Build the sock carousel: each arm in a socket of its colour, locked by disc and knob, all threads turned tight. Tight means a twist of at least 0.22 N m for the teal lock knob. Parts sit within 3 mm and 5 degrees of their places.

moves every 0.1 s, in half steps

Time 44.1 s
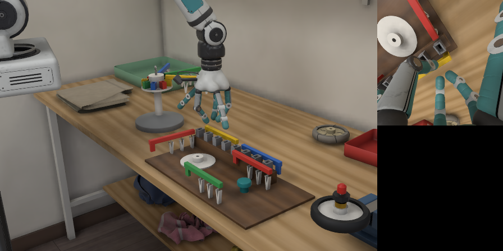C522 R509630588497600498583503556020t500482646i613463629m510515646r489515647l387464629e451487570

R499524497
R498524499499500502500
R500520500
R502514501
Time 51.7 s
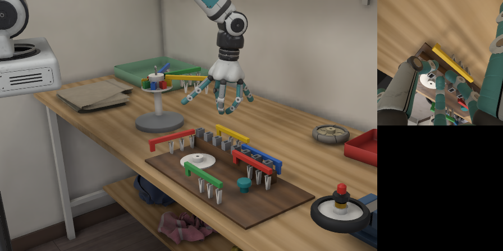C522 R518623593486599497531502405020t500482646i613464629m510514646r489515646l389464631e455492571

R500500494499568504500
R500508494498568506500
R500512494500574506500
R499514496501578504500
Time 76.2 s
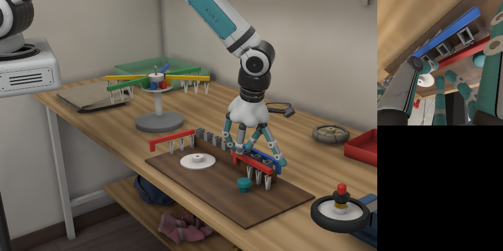C522 R528632537488597519416500446019t500482646i612464631m510514646r490514646l387464629e462500536

R498524499
R498520499
R498514499
R497506501
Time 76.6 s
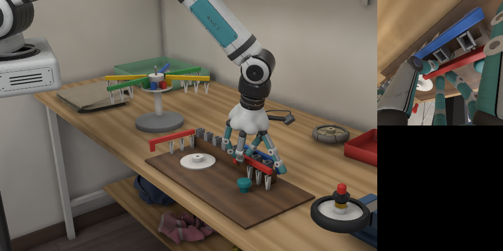C522 R528636537487597520416500446019t500482646i612464631m510514646r490514646l387464629e464503536

hold
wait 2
R498498499t500503500i501499499m498498500r502497500
R498500499t500504500m498497500r503496500
Rt500505500m497497500
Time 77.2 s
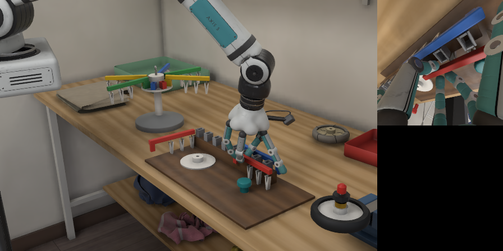C522 R528636537488597519416500446015t500484646i612464630m509513646r491513647l387464629e464503536

R498500499t500505500i501500499m497496500r503496500
R498500499t500499500m497496500r500499500
R498502499t500504497m498497498r503496497l500500501
Rt500514491i499501501m494491493r507490492l503501503
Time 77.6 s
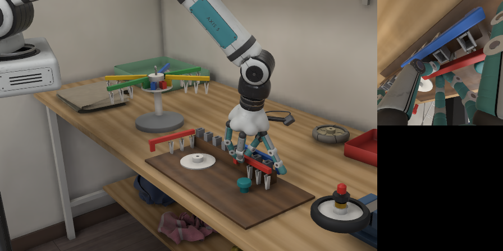C522 R527637537488597519416500446011t500485647i611464631m507511647r492511647l387463629e464504536

Rt500523485i496501503m491486488r511485488l506502505
R498488499t500524484i494502505m489484487r512483487l506502505
R498470499t500522485i494502505l506502505
R498444499i496501503m490484488r510483488l506502505
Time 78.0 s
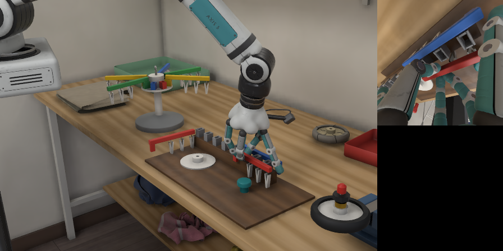C522 R528634537488597519416500446008t500488646i603467638m506510645r494510645l393465634e463502536

R495424503i498501502l506502505
R488420517i498500501l506502504
R478428537l506502504
R464442566i499500500l507502504
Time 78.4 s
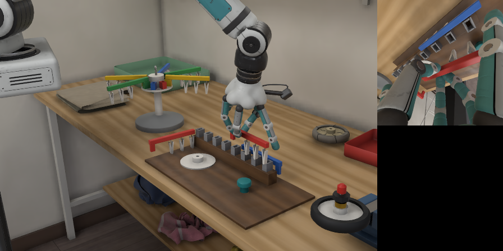C522 R525618540488597519416500447008t500488646i600467640m506510645r494510646l400468639e457490538

R450452589i497501502l507502504
R442462601i496502503m491483488l507502504
R439468604500498500500i495502503l506502503
R439474604i498501501l505502502
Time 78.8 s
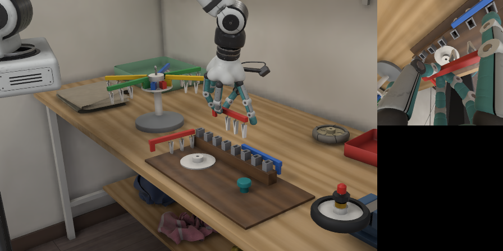C522 R514610562488597519416500446008t500488646i596469642m507510645r494510645l408470644e448478549

R439478604502498501500
R441480605i499500501r509483488
R441480605i497501501
R439482604502498501500
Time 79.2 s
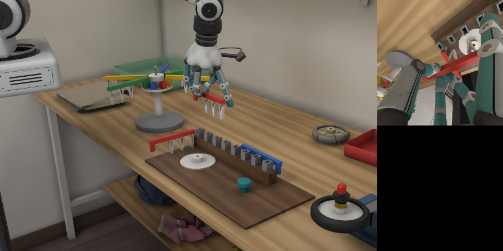C522 R501606585488597519416500445008t500488646i595469643m507510645r494510645l411471645e439471559

R439482604i500500499
R439482604i498501501
R439484604i497501501
R440486602
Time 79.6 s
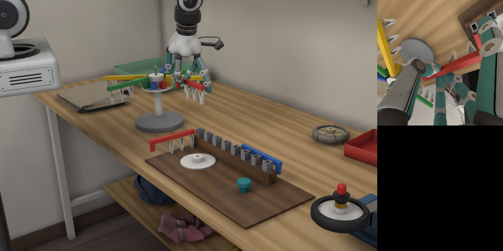C522 R487602608488597519417500445008t500488646i592470644m507510645r494510645l411471645e431467568

R445486598502498501500
R453490581
R463494562
R478502535
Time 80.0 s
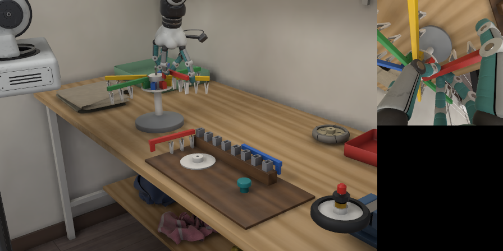C522 R477601627487597519417500444008t500488646i589471645m507510645r494510645l411471645e426467576

R489508513r508482488
R497506501
hold
R499498497
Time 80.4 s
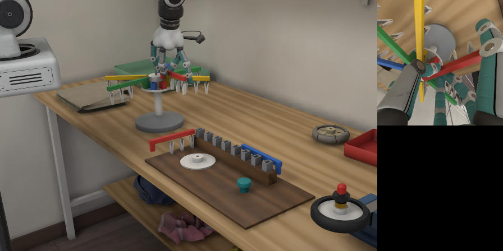C522 R476602629487597520417500444008t500488646i589471645m506510645r494510646l411471645e426467577

hold
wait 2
R499498496m492482488r508482488
R500498494
hold
